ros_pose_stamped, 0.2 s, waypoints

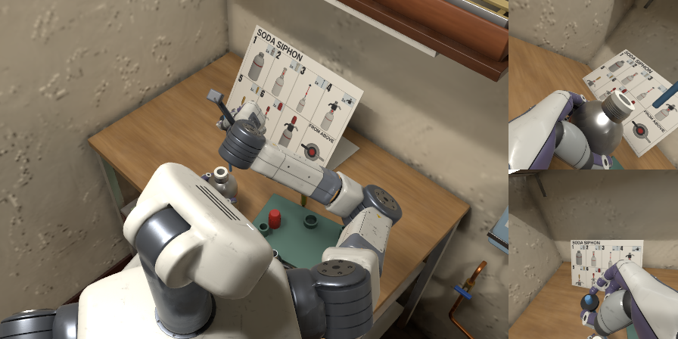R 592 -123 381, 61 43 -66, 59 -80 3, 15, tips 15 26 124, 15 67 125, 7 45 62, -10 42 56, -22 42 51. L 606 -106 105, 25 -93 -26, -97 -26 -1, 71, tips 15 -4 125, 21 -90 126, 4 -91 126, -12 -92 122, -26 -91 108. Base. Camera -269 -41 1240, 63 -10 -77, -17 -99 -1
right_pose: {position: {x: 0.5915, y: -0.1232, z: 0.3807}, orientation: {x: -0.864, y: -0.291, z: -0.394, w: 0.115}}
right_gripper: {position: 0.0152}
right_thumb: {thumb_x: 0.0152, thumb_y: 0.0257, thumb_z: 0.1242}
right_index: {index_x: 0.0155, index_y: 0.0670, index_z: 0.1251}
right_middle: {middle_x: 0.0067, middle_y: 0.0448, middle_z: 0.0625}
right_ring: {ring_x: -0.0103, ring_y: 0.0422, ring_z: 0.0564}
right_little: {little_x: -0.0219, little_y: 0.0417, little_z: 0.0510}
left_pose: {position: {x: 0.6056, y: -0.1056, z: 0.1051}, orientation: {x: 0.629, y: -0.485, z: 0.484, w: 0.366}}
left_gripper: {position: 0.0712}
left_thumb: {thumb_x: 0.0152, thumb_y: -0.0040, thumb_z: 0.1246}
left_index: {index_x: 0.0210, index_y: -0.0898, index_z: 0.1255}
left_middle: {middle_x: 0.0039, middle_y: -0.0905, middle_z: 0.1257}
left_ring: {ring_x: -0.0125, ring_y: -0.0923, ring_z: 0.1219}
left_little: {little_x: -0.0263, little_y: -0.0908, little_z: 0.1085}
base: {forward: 0.0000, left: 0.0000, turn_left: 0.000}

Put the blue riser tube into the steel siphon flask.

right_pose: {position: {x: 0.6004, y: -0.0995, z: 0.3818}, orientation: {x: -0.851, y: -0.310, z: -0.405, w: 0.123}}
right_gripper: {position: 0.0010}
right_thumb: {thumb_x: 0.0161, thumb_y: 0.0364, thumb_z: 0.1212}
right_index: {index_x: 0.0172, index_y: 0.0570, index_z: 0.1222}
right_middle: {middle_x: 0.0067, middle_y: 0.0449, middle_z: 0.0625}
right_ring: {ring_x: -0.0106, ring_y: 0.0419, ring_z: 0.0567}
right_little: {little_x: -0.0216, little_y: 0.0420, little_z: 0.0511}
left_pose: {position: {x: 0.6062, y: -0.1057, z: 0.1050}, orientation: {x: 0.633, y: -0.477, z: 0.486, w: 0.368}}
left_gripper: {position: 0.0561}
left_thumb: {thumb_x: 0.0152, thumb_y: -0.0320, thumb_z: 0.1226}
left_index: {index_x: 0.0210, index_y: -0.0785, index_z: 0.1265}
left_middle: {middle_x: 0.0039, middle_y: -0.0866, middle_z: 0.1257}
left_ring: {ring_x: -0.0125, ring_y: -0.0883, ring_z: 0.1219}
left_little: {little_x: -0.0265, little_y: -0.0904, little_z: 0.1084}
